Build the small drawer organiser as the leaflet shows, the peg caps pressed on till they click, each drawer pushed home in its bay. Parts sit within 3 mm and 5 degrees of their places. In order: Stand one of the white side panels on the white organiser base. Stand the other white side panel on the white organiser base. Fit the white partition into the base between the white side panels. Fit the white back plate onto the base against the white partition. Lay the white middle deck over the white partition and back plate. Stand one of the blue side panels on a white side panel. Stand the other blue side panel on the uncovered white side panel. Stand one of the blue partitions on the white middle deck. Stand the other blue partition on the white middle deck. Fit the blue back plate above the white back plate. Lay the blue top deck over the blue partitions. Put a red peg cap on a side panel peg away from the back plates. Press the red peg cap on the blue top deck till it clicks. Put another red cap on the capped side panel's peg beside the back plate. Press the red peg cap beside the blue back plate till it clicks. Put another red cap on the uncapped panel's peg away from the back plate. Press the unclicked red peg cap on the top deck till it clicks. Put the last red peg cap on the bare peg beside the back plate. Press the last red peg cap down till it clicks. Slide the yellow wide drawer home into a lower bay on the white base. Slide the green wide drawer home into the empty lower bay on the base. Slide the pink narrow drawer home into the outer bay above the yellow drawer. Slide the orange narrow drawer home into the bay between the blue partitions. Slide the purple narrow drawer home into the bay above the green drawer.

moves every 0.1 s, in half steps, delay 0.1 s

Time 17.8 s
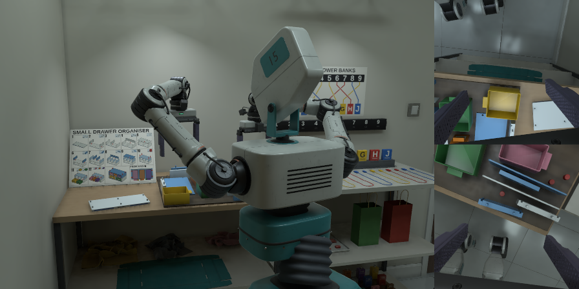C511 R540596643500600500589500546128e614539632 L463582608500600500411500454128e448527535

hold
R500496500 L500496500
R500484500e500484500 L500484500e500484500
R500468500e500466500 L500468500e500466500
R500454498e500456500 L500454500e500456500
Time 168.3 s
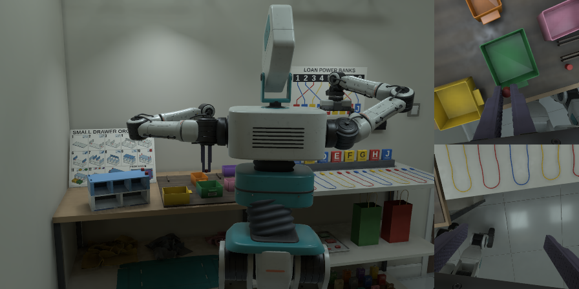C511 R632575668500600500600500494128e676526610 L483610649501600500599499512013e418556608

L401488458500468500500
L398488459500468502500
L398488461498468502500
L399486464498468502500e505490393
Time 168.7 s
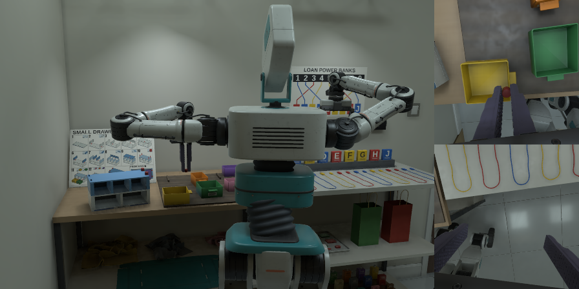C511 R632575668500600500600500494128e676526610 L461607640501600501593499536013e414551579

L399486464500468502500e513496403
L397488465500468502500e517498414
L397488465500468502500
L397488467500468502500
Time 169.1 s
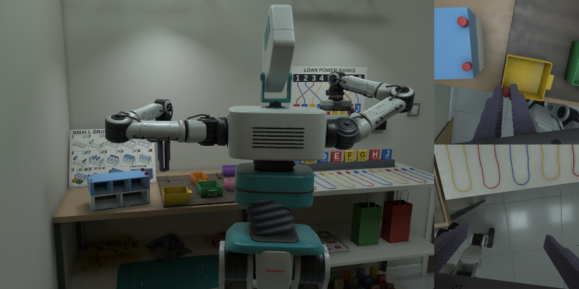C511 R632575668500600500600500494128e676526610 L442604634501600500584499555013e416550564

L396488469500470502500
L396488469500470502500
L398488470500468502500e514480472
L398488470500468502500e510480484
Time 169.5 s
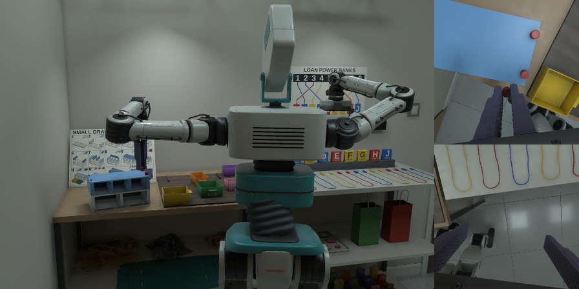C511 R632575668500600500600500494128e676526610 L416601626501600500566499575013e421547551

L400490472500470502500
L402494472500470502500
L406500473500472502500
L407504474500472502500
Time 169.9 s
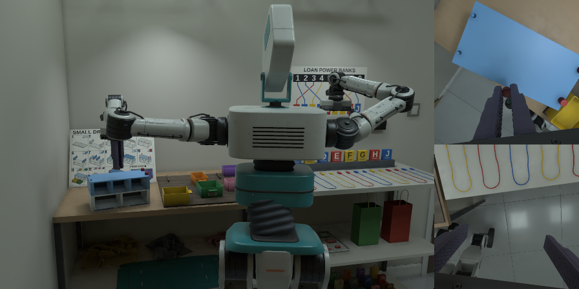C511 R632575668500600500600500494128e676526610 L394599619501600500547499588013e422544551

L411510474500472502500e492502517
L419518478500476502500e492508517
L444528486500484502500
L469530493500490502500
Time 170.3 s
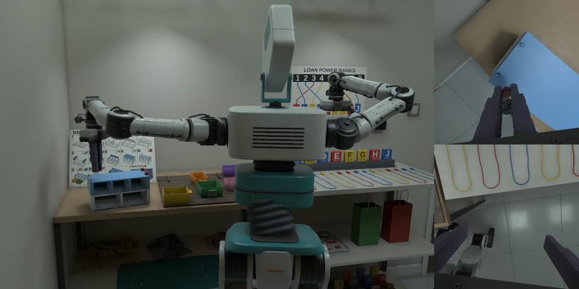C511 R632575668500600500600500494128e676526610 L376602614501600500529499596013e420545554

L488520497
hold
hold
hold
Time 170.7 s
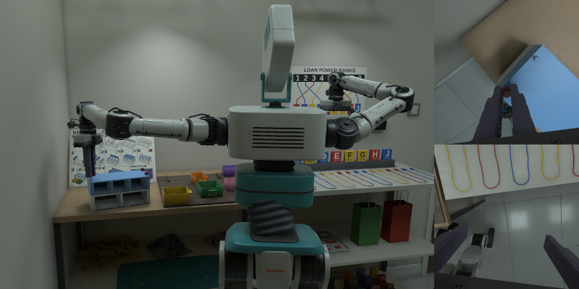C511 R632575668500600500600500494128e676526610 L374606613500600500526500596013e420545554

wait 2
L500506502
L502512502
L502514500
L500514500
